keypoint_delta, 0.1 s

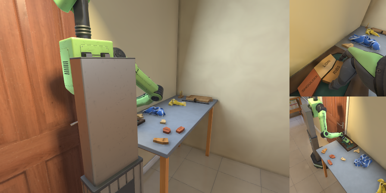R -172 502 1238, -36 93 12, 35 1 94, 55, tips 15 0 125, 15 94 126, 6 45 63, -10 43 56. Base. Camera 1420, 0 23 97, 100 2 0

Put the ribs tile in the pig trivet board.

R500498500499500496502500505t500498500i500502500m500500500r500499501 B500500500
